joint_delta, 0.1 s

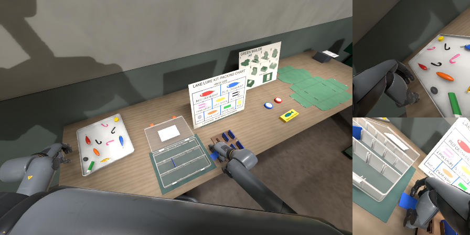R joints -14 42 -36 112 17 -37 12, 403 -194 -1, 0 0 -100, 86 51 1, 18, tips 17 22 108, 26 69 109, 6 44 68, -13 41 60. L joints -43 26 24 117 30 -46 15, 282 572 98, 4 2 -100, -87 -50 -4, 34, tips 17 -21 123, 26 -72 124, 6 -72 124, -13 -40 66. Torso joints 804. Base. Head 6 54. Camera 122 8 729, 58 6 -81, 10 -99 0

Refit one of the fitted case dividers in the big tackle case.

R498503501504501499500485t500503499i499496499m500500497r500501498 L500500500501500500500501t500500500i500500500m500500500r500500500 B500500500
